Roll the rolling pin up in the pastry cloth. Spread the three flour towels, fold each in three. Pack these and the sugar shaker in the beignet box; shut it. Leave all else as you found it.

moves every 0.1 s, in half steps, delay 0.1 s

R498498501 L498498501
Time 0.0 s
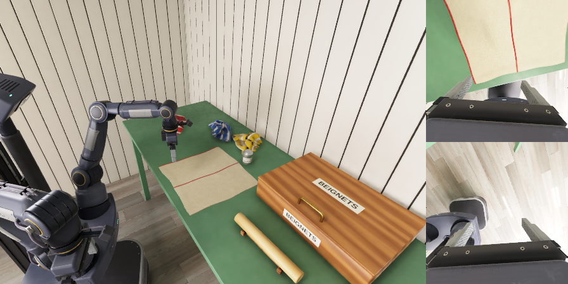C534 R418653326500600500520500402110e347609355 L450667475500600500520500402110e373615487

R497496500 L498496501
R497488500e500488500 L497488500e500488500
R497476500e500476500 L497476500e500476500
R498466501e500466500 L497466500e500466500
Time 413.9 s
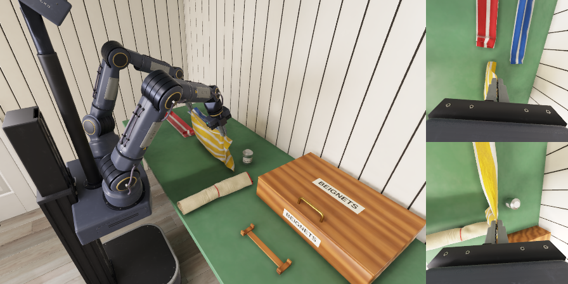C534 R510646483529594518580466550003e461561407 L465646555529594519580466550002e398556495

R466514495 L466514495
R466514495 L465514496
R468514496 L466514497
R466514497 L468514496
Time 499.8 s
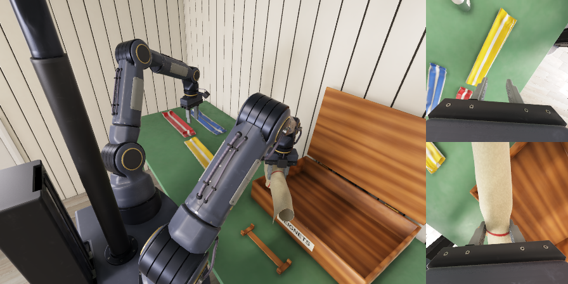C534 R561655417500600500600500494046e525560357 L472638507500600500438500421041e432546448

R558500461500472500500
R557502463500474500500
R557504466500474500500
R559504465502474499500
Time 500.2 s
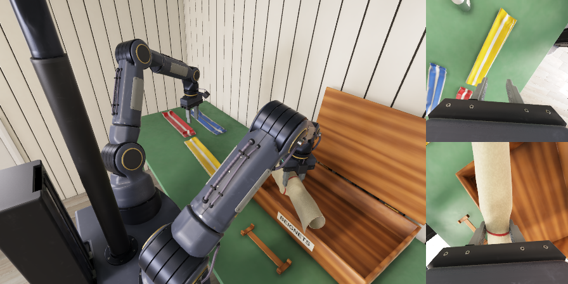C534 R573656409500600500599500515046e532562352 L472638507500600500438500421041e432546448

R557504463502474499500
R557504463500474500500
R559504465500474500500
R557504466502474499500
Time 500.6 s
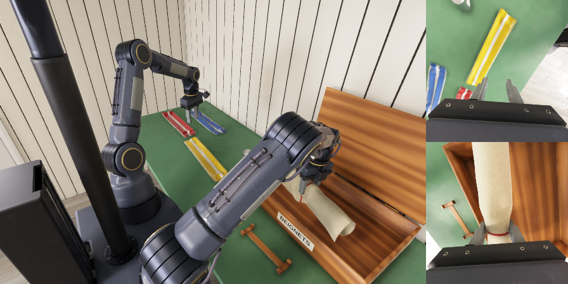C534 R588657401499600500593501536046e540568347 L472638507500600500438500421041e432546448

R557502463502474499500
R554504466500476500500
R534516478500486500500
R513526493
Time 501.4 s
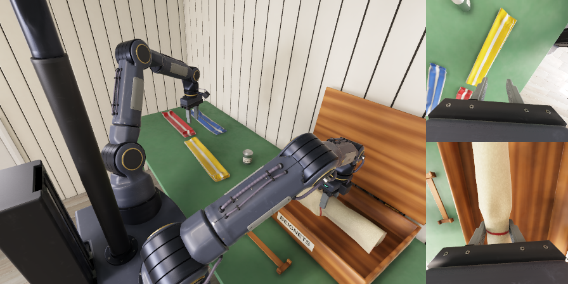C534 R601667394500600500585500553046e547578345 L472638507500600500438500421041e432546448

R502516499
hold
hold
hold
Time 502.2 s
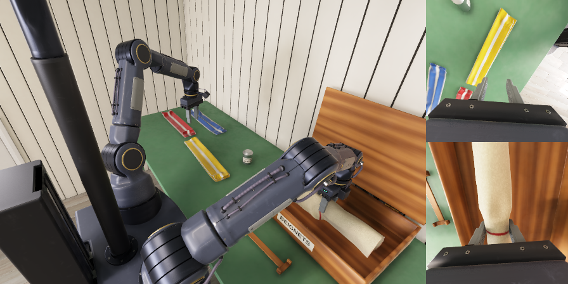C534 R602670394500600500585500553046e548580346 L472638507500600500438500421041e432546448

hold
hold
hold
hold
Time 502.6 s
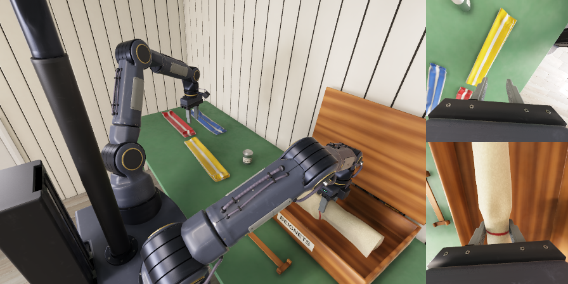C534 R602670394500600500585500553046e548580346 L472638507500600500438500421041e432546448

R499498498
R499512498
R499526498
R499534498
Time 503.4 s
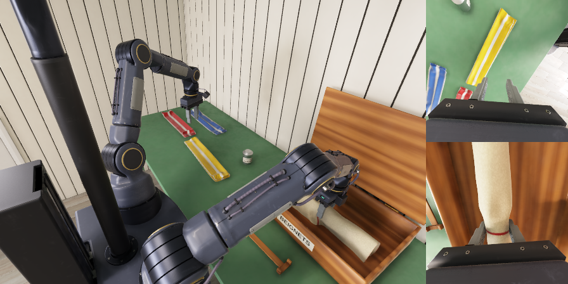C534 R602679394500600500585500553046e550585347 L472638507500600500438500421041e432546448

R499530498
R494522495
R487512492
R483506490
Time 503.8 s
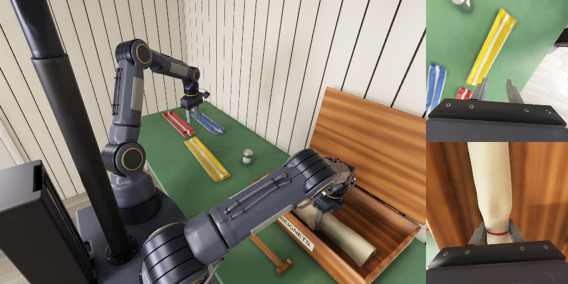C534 R602686394500600500585500553046e551589348 L472638507500600500438500421041e432546448

R483506487
R483508487
R485510489e495494504
R485508489
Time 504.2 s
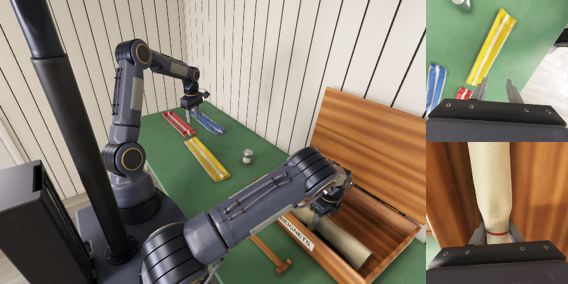C534 R598689392500600500585500553046e550586347 L472638507500600500438500421041e432546448

R483506490
R485506489
R486506491
R487504489
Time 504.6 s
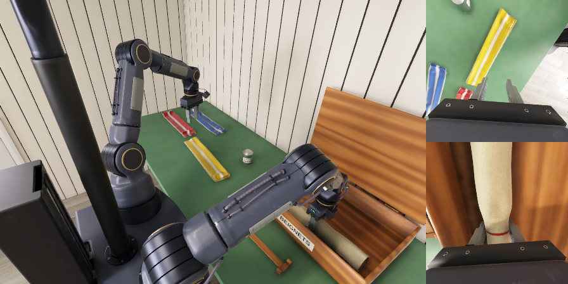C534 R595691390500600500585500553046e550585347 L472638507500600500438500421041e432546448

R486504491
R486504491
R486504491
R486504491
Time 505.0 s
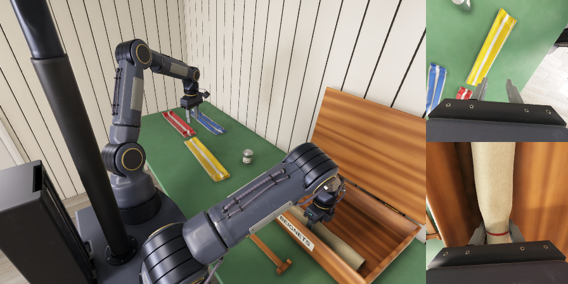C534 R592693389500600500585500553046e549583346 L472638507500600500438500421041e432546448

R487506489500498500500
hold
R496500495
hold
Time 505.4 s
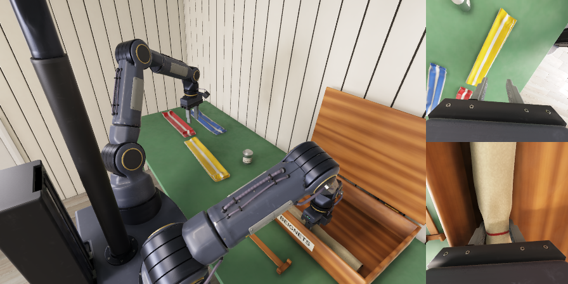C534 R590694387500600500585500553046e549582346 L472638507500600500438500421041e432546448

hold
R499500498
R499502498500500500490
hold
R499502498500500500510
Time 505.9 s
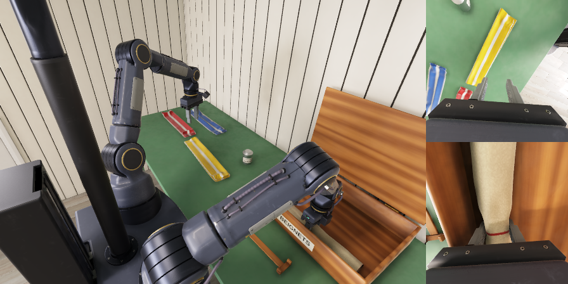C534 R590694387500600501585500553046e549583346 L472638507500600500438500421041e432546448

R499502498499500498504
R499500498499500498508
hold
hold
hold
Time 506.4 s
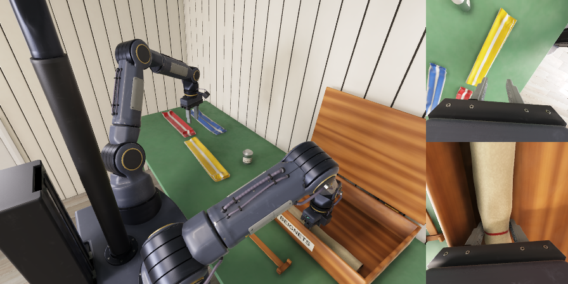C534 R590695387500600500585500553056e549583346 L472638507500600500438500421041e432547448

hold
hold
R499498498500500500504
hold
R499500498500500500504
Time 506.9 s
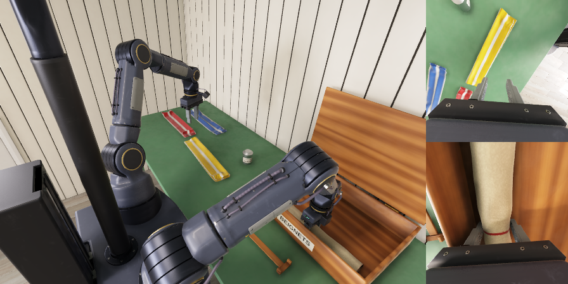C534 R590695387500600500585500553058e549583346 L472638507500600500438500421041e432547448

hold
R498498497500500500504
hold
R499498498
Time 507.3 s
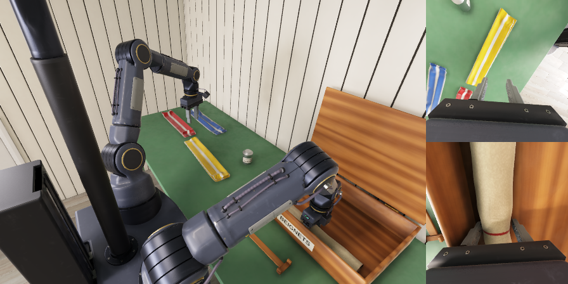C534 R590695387500600500585500553066e549583346 L472638507500600500438500421041e432547448

hold
R499498498
R499488498
R499476498
R499472498
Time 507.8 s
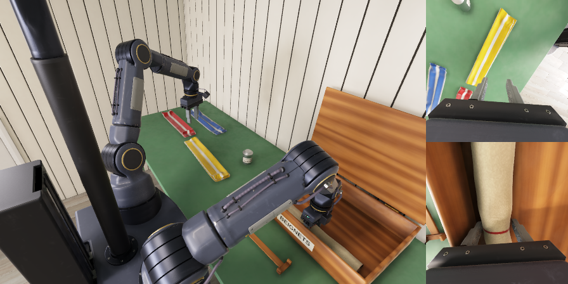C534 R590692387500600500585500553066e549581346 L472638507500600500438500421041e432547448

R499472498
R499474498
R499472498
R499460498
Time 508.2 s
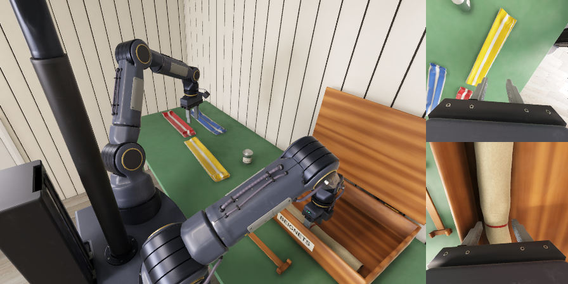C534 R590687387500600500585500553066e547577344 L472638507500600500438500421041e432547448

R497450500
R497444500
R499446498
R499446498
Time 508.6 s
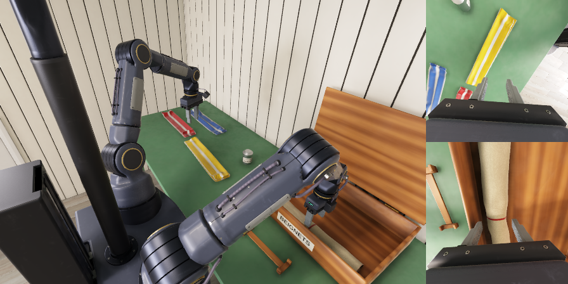C534 R590677387500600500585500553066e545573343 L472638507500600500438500421041e432547448

R499448498
R497468500
R499488498
hold
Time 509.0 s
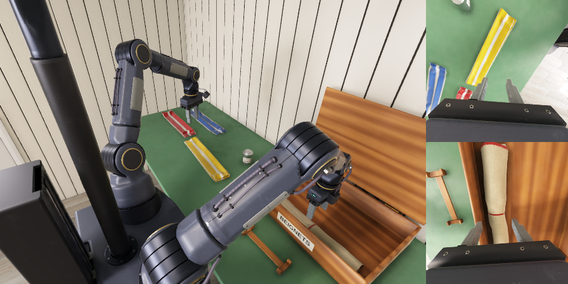C534 R590669388500600500585500553066e543568341 L472638507500600500438500421041e432547448

hold
hold
hold
R500500497
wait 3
R490496497500500500497 L509510464502504499500
R483496493 L521522430502510499500
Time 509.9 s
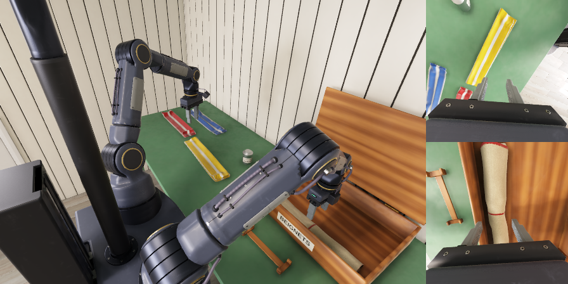C534 R590669387500600500585500553066e543567340 L472639506500600500438500421041e431546447

R480494490 L526524417503512498500
R481494491 L526526417503512498500
R483496493 L524526421502510499500
R481496491500500500495 L524526421500510497500
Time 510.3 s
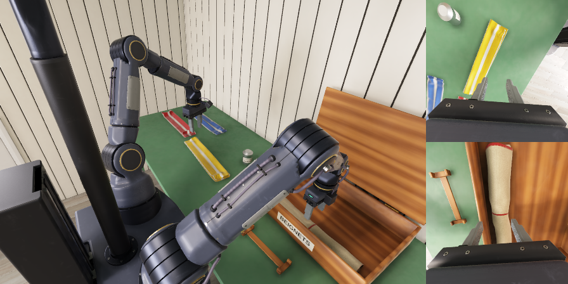C534 R586668386500600500585500553063e541565339 L477644491501600502432502426041e430543442

R480494492 L523524419500512497500
R480494492 L524526416502512499500
R480496492 L525526418503510498500
R481496491500500500495 L526526420502510496503
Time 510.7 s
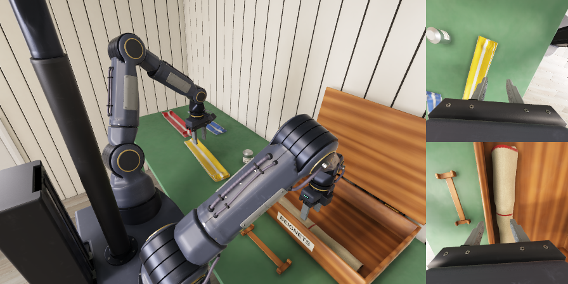C534 R582667385500600500585500553058e539562338 L483650474503600502427504432041e430541439

R480496492 L526526417500512497500
R480494492 L524526421502512499500
R480494492 L526528420502512499500
R480496492501500502496 L526526420502510499500
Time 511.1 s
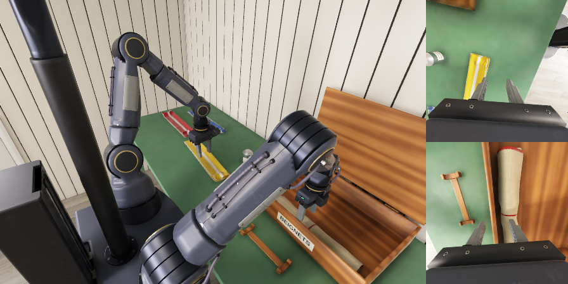C534 R578667383500600500585500553053e538560337 L488656456505600504421506439044e434540437

R481496494 L524526421500510497500
R480494492500500500500 L524526421502512496500
R480494492 L523526419502512496500
R480496492500500500496 L525526418502510499500
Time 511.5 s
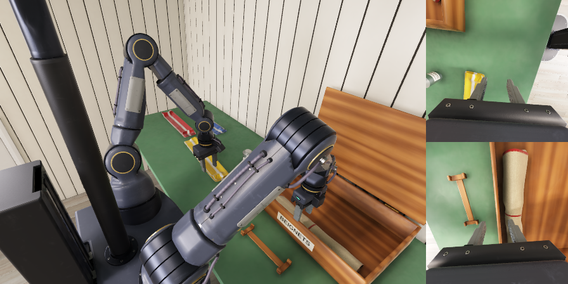C534 R574666382500600500585500553049e535557335 L495663437507600505416509446044e446541433

R480496492 L526526420502510499500
R477496492 L523524426500510497500
R455500486502502499500 L510514453500508497500
R433502482502502496500 L501504484
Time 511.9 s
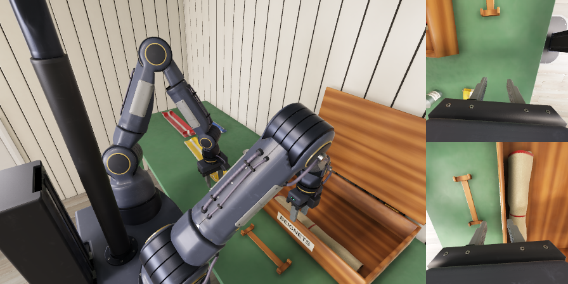C534 R569665380500600500585500553045e533553333 L500668421508599506412510453044e457542426

R419504480504504495500
R419504480504504495500
R420506479502504496500
R420506479502504496500
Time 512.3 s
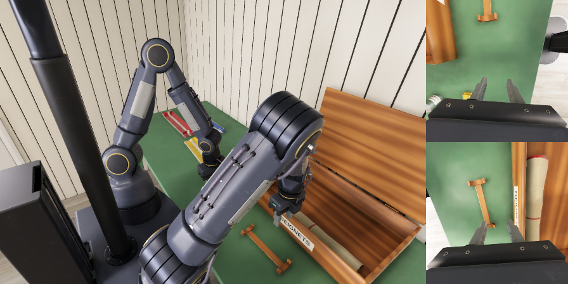C534 R552667376504600503586495551045e524547331 L500669420509599506412511454044e457542426

R418506478502504496500
R419504477504504495500
R422506477504504495500
R427506481502502496500
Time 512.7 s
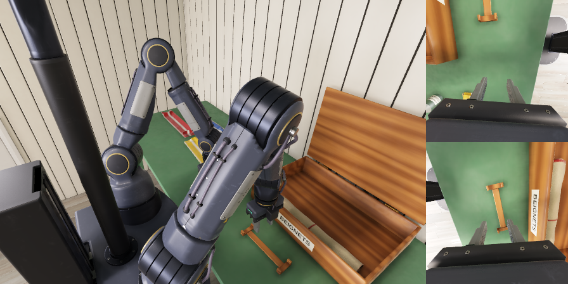C534 R535668371508600505587491548045e515541332 L500669420509599506412510454044e457542426

R453502487
R484500494
hold
hold
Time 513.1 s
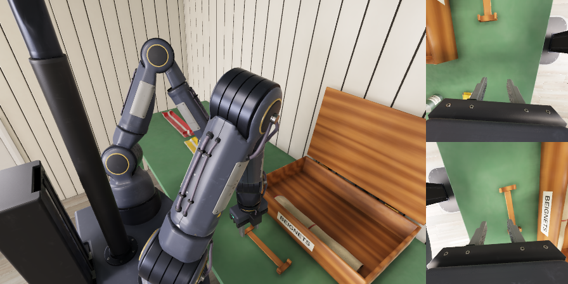C534 R527669369509599506588489547045e511540334 L500669420509599506412510454044e457542426

hold
hold
R497498500
R497498502 L497500500
hold
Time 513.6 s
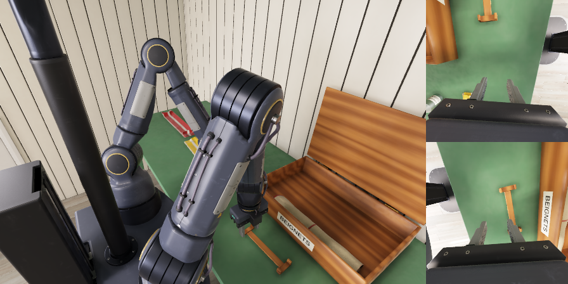C534 R527669369509599505588490547045e511540334 L500669420509599506412511454044e457542426

hold
hold
B501502500
B502508500
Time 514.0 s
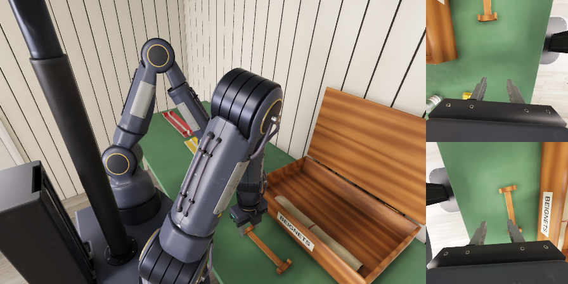C534 R527669370509599505588490547045e511540334 L500669421509599506412511454044e457542426

B504516500
B507525499
B509533499
B511540499
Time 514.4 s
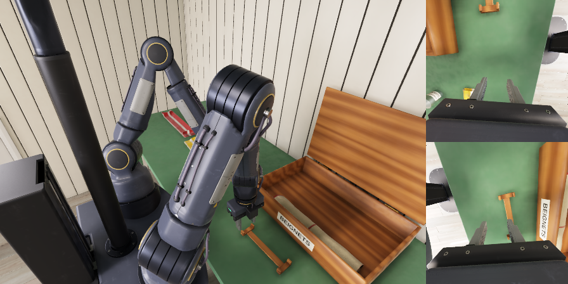C534 R525669377509599506588490547045e509540340 L498669428509599506412511454044e455542433

B513547499
B515554499
B516559499
B516561499
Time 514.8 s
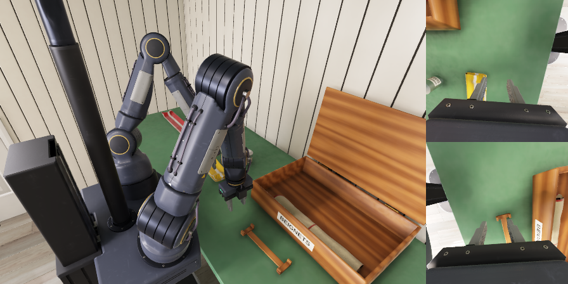C534 R518669399509599505588490547045e503540360 L491669450509599506412510454044e449542453

B517564499
B518568499
B519569498
B519567498
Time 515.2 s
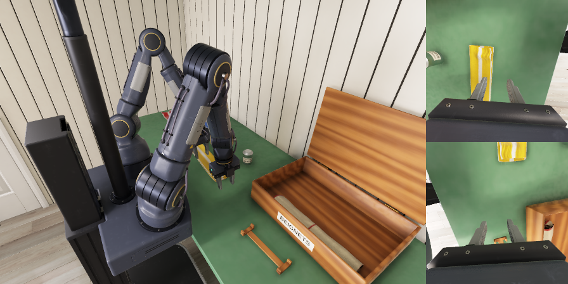C534 R510669426509599505588490547045e494540387 L483669477509599506412511454044e441542480

B518565499
B516562499
B516560499
B515554499
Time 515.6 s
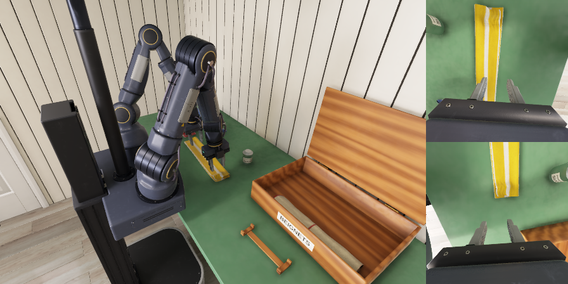C534 R500669457509599505588490546045e484540421 L474669508509599505411511455044e431542514

B514550499
B511542499
B509534499
B507526499
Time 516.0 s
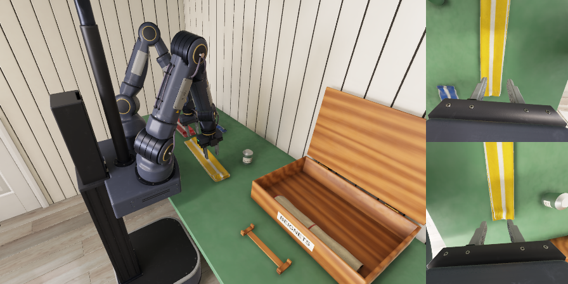C534 R495669476509599505588490546045e478540440 L468669527509599505411510455044e426542533

B505518500
B503509500
hold
hold
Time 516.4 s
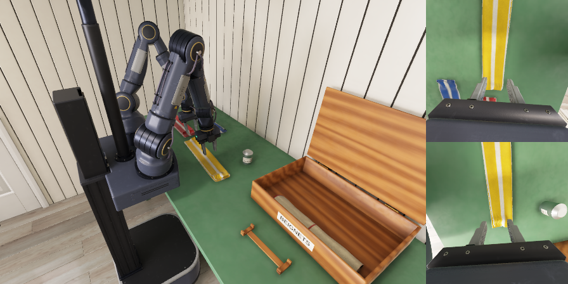C534 R493669481509599505588490546045e477540445 L467669532509599505411510455044e424542538

hold
hold
hold
hold
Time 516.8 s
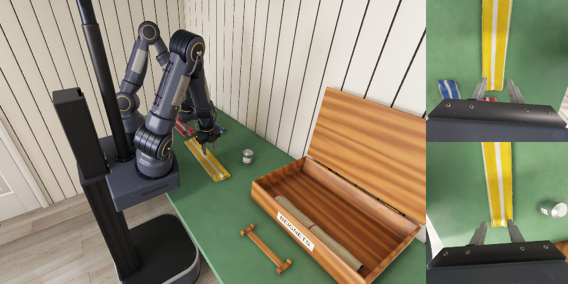C534 R494669480509599505588490546045e477540445 L467669532509599505411511455044e424542538

hold
R497524502 L496524501
R495550506 L492550506500498500500
R494562509 L491562509
R495558506499498498500 L492558506
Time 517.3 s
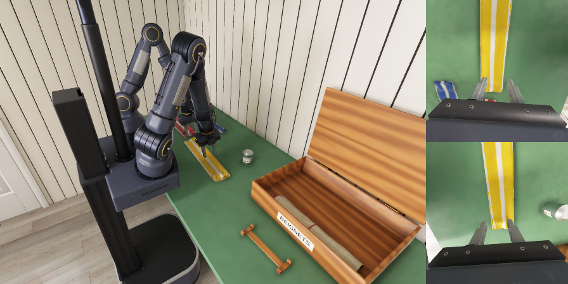C534 R493674481509599505588490546045e478543452 L467674532509599505412510455044e430545537

R494558505 L491558504499498498500
R494558505 L492556506
R496548505 L495548504
R497540502 L497540500
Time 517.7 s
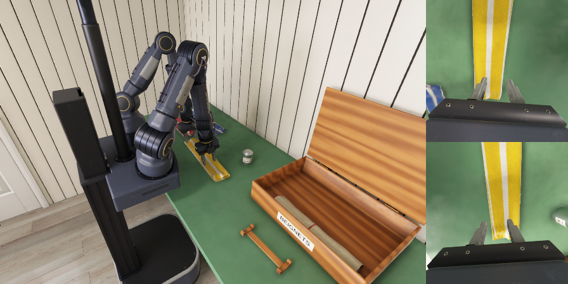C534 R492689483509599505588490547045e479554472 L465689534509599505412510453044e446554531

R499536498 L499536498
R499532498 L499532498
R499520498 L497520500
hold
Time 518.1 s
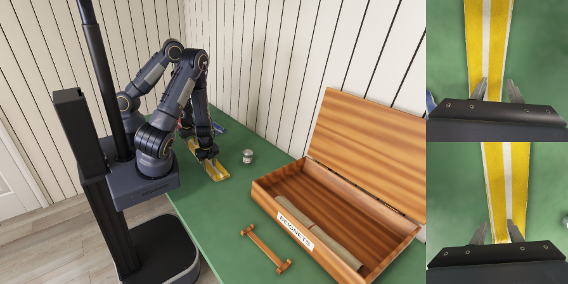C534 R492696483509599505588490547045e479559478 L465696534509599505412510453044e453559527

L499500498
hold
R499502498
R499508498 L500506500
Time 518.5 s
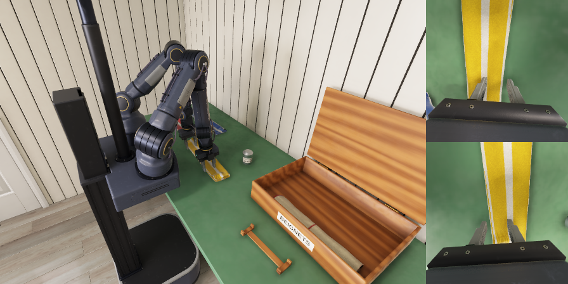C534 R492697483509599505588490547045e479561479 L465697534509599505412511453044e454561526

R499514498 L500514500
R498514501 L499516498
R498510501 L499510498
R499508498 L497508500
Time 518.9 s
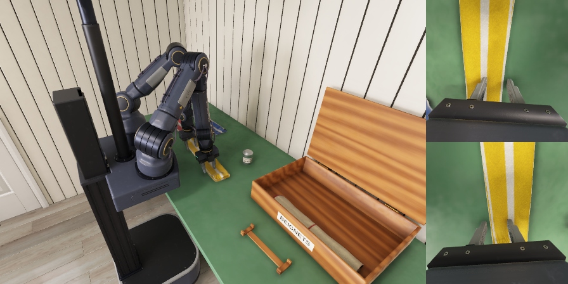C534 R492700483509599505588490547045e479564482 L465700534509599505412510453044e457564524

R499506498 L497506500
hold
R499504498500500500496 L499504498500500500497
R500504500 L500504500
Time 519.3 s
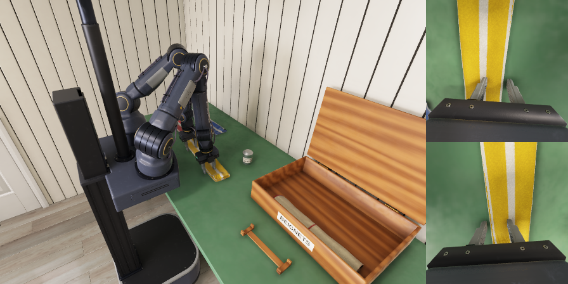C534 R492700483509599505588490547045e480564482 L465700534509599505412510453044e457564524

R503504500502500499494 L500504500500500500494
L504504502502500499495
R504504502 L508502504500500497493
R508504504500500497494 L511502505
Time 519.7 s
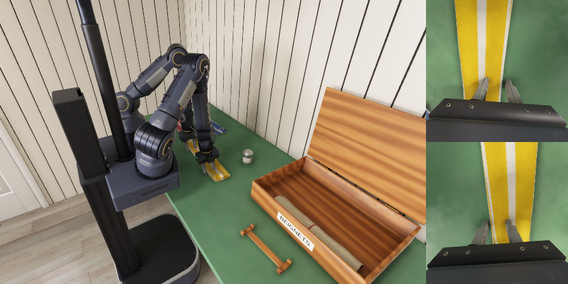C534 R492700483508600505588490547039e481564482 L465700534508600505412509453037e457564525

L505502504502500499495
R507502503502500499494 L508502504
R508502504 L505502504502500499495
R507502503500500497494 L507502503
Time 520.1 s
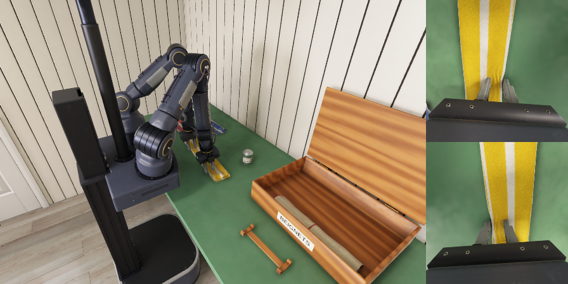C534 R493700484508600505588491547028e482564481 L466700534508600505412509453028e457564527

R507502503 L504502502500500497495
R504502502500500497495 L505502504
R507502503 L504502502502500499495
R504502502502500499494 L505502504
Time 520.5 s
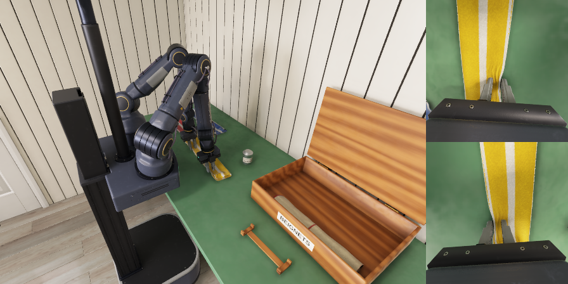C534 R494700484509599504588490547019e481564481 L467701535509599505412510453016e457564527

R506502501 L504500502500500500494
R503502500500500500495
R503502500 L502502503500500500496
R503502500500500500497
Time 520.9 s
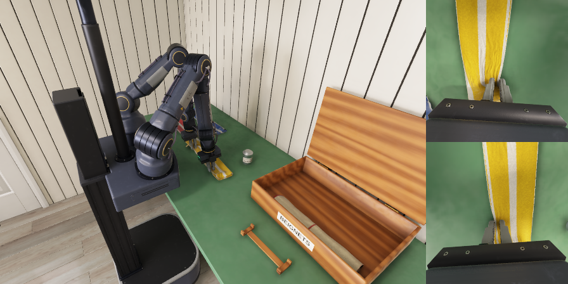C534 R495700485509599505588490547011e482564481 L468700535509599505412510453011e456564528

R504502502 L502504503
R506504501500500500497 L504504502
L504504502500500500497
hold
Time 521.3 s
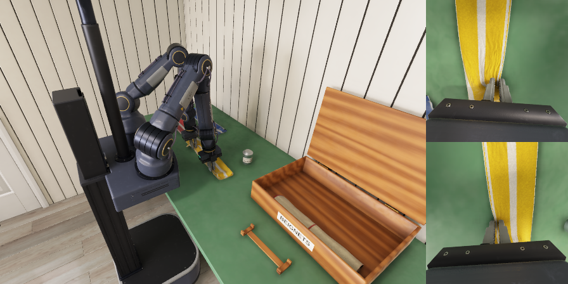C534 R496700485509599505588489547008e483564480 L469700536509599505412511453010e456564529

R500504500
R500504500500500500497
hold
R499506498
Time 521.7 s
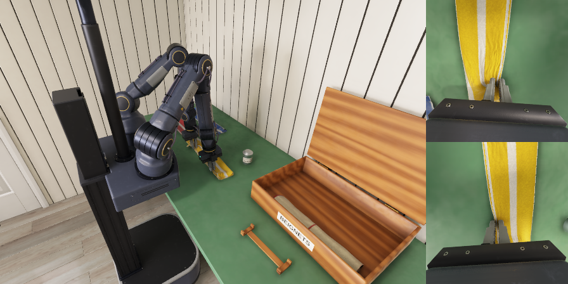C534 R496700485509599506588489547006e483564480 L469700536509599505412511453009e456564529

hold
R499504498
R502496499 L500496500
R503488500 L502486503
R504482502 L501480504500500500497
R501478502 L502474503
